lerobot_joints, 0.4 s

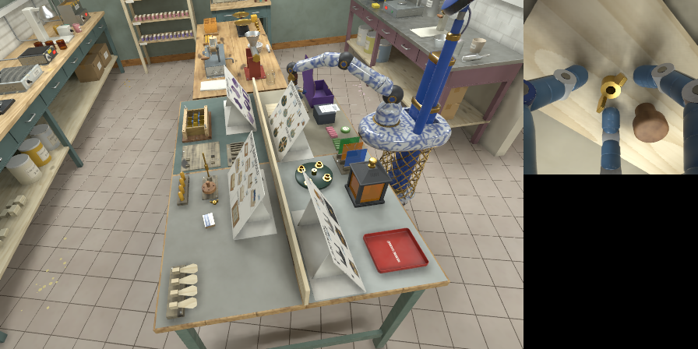R joints 29 54 -2 58 3 72 -45, 576 -295 26, -3 5 -100, 97 22 -2, 44, tips 0 -31 147, 27 16 147, -24 14 146. Torso joints 492. Base. Camera 961 1433 1095, -6 -72 -70, -99 13 -6
{"j1.pos": 29.3, "j2.pos": 53.9, "j3.pos": -2.1, "j4.pos": 57.6, "j5.pos": 3.3, "j6.pos": 71.6, "j7.pos": -44.7, "grip.pos": 31, "thumb_x.pos": 0.0, "thumb_y.pos": -31.0, "thumb_z.pos": 146.6, "index_x.pos": 26.6, "index_y.pos": 15.6, "index_z.pos": 146.5, "middle_x.pos": -24.4, "middle_y.pos": 14.3, "middle_z.pos": 145.8, "t1.pos": 492.3, "forward.pos": 0.0, "left.pos": 0.0, "turn_left.pos": 0.0}

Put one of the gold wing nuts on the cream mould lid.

{"j1.pos": 29.0, "j2.pos": 52.9, "j3.pos": -1.1, "j4.pos": 54.0, "j5.pos": 1.5, "j6.pos": 75.3, "j7.pos": -50.1, "grip.pos": 35, "thumb_x.pos": 0.0, "thumb_y.pos": -32.6, "thumb_z.pos": 146.6, "index_x.pos": 28.3, "index_y.pos": 16.4, "index_z.pos": 146.4, "middle_x.pos": -29.8, "middle_y.pos": 17.2, "middle_z.pos": 146.9, "t1.pos": 492.3, "forward.pos": 0.2, "left.pos": 0.0, "turn_left.pos": 0.0}
